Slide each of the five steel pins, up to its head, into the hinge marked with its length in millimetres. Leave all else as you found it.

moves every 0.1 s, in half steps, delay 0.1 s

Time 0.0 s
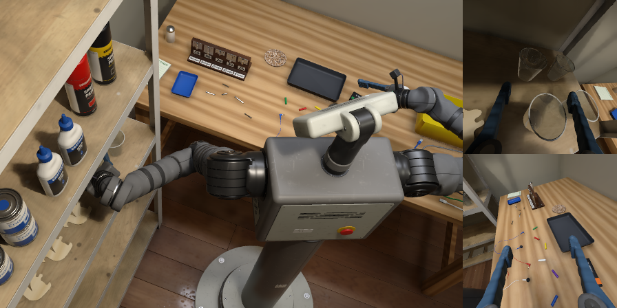C558 R645829517428555542551502586124e741782423 L427844444450557566562471573124e517839453

hold
L495492496504498502500
L490478487507494503500
L478460471517488505500
L469442451525482509500
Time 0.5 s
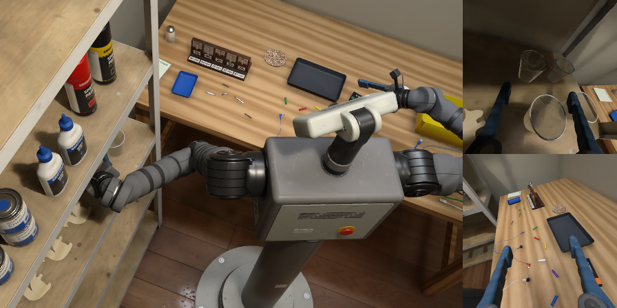C558 R645829517428555542551502586124e741782423 L426842443448555566561470573124e516838453

L462438424528478510500
L460444397528472510460
L463466376516474509460
L471494364500476509460
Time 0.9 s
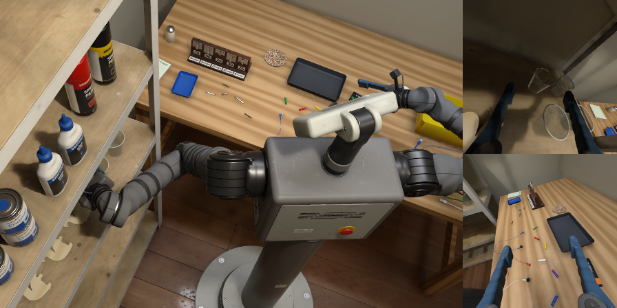C558 R645829517428555542551502586124e741782423 L420832430437541566553462575095e507837451

L479520359476484509460
L488536359457490509460
L495538360439498510460e493544403
L502534363428502509460
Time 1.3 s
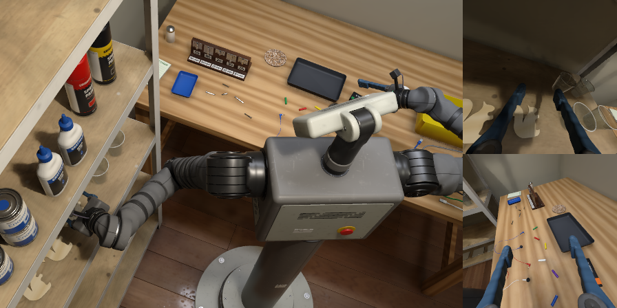C558 R645829517428555542551502586124e741782423 L417835407430546554548475584049e500842438

L506522369420508508472
L510510373413510507500
L513500383409512503500
L514496390406512500500
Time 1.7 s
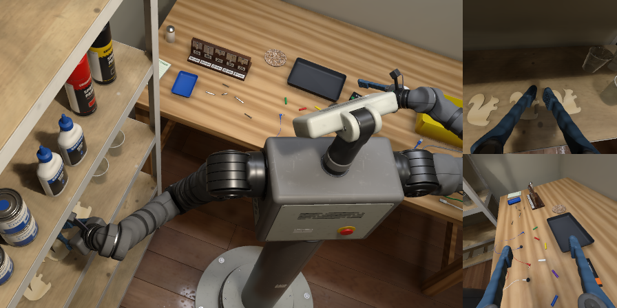C558 R645829517428555542551502586124e741782423 L418839385429563532553517583015e501850420

L514498399404510494500
L516502406402506489500e545518424
L516508420404502486500e551516450
L517508433404498484500e555514474
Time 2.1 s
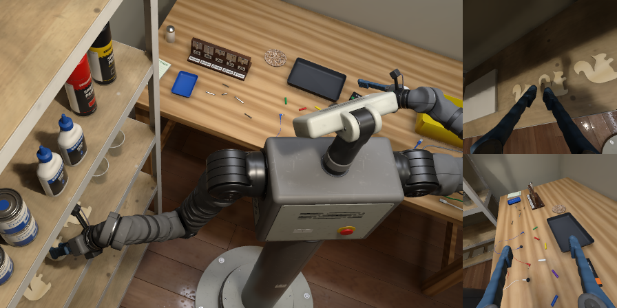C558 R645829517428555542551502586124e741782423 L420839368433574497558555560015e507854402

L517500453406494484500e562512495
L514486473406494489500e563512511
L509464500411494498500
L502440525416496506500
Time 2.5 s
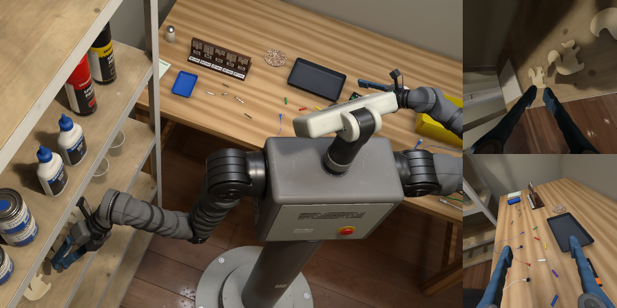C558 R645829517428555542551502586124e741782423 L423839361439567457563574526015e516856400

L493420554426500519500
L486406575436506531500
L482398590447512540500
L480396598458516545500
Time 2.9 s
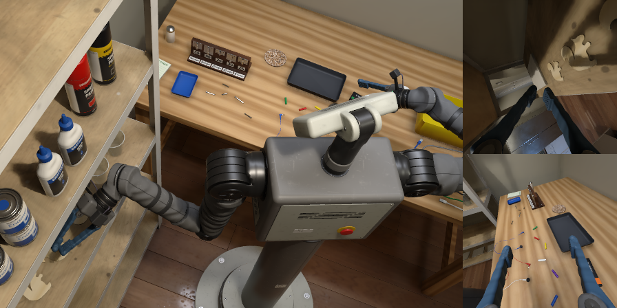C558 R645829517428555542551502586124e741782423 L422826369434537435554584492015e525857403

L483398606467520549500
L488400611472526553500
L495406614476532555500
L503412617478538554500
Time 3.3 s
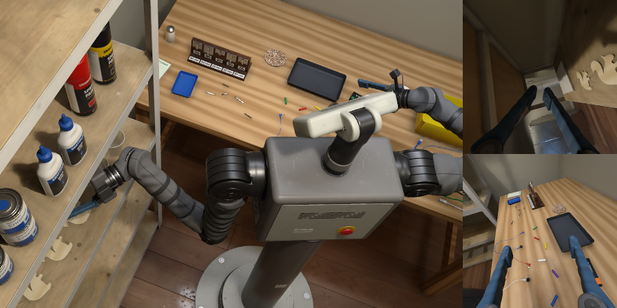C558 R645829517428555542551502586124e741782423 L419808387421504439528591470015e530858400

L512420621479544552500
L522428623476548549500
L536442626472552544500
L549456627467554540500e494470370
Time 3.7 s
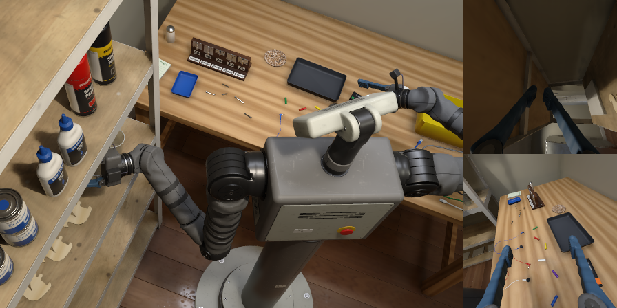C558 R645829517428555542551502586124e741782423 L422795407412473460493589456015e531857387

L563472624463554534500e493462368
L573486620458552530500e490456371
L585500614453546527500
L593510607447540527500
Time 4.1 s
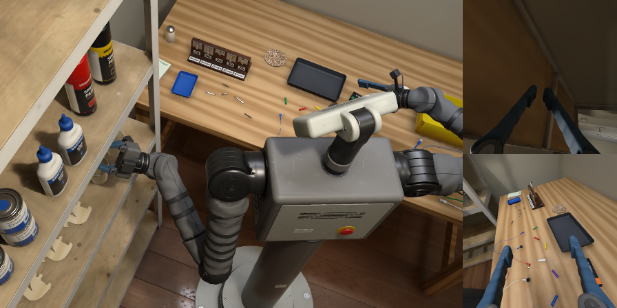C558 R645829517428555542551502586124e741782423 L432790427413451494462574445015e531852367

L599518601442534527500
L607522594439530530500
L611528589440526532500
L614532584440522532500e483452429
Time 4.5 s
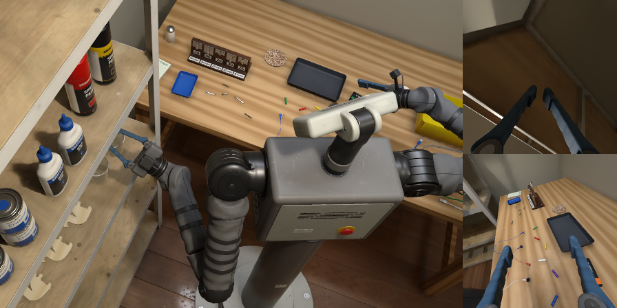C558 R645829517428555542551502586124e741782423 L449793444423443528441547434015e531845352

L602530572447518531500e481460444
L582526556457516527500
L554518537472512518500
L526510520484506511500
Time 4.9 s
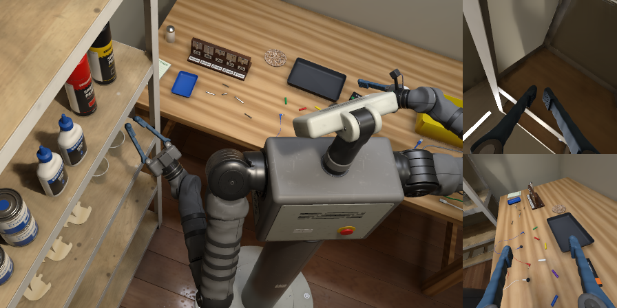C558 R645829517428555542551502586124e741782423 L466798456436443552429516431015e530838343

L510504507
hold
L500500500
hold
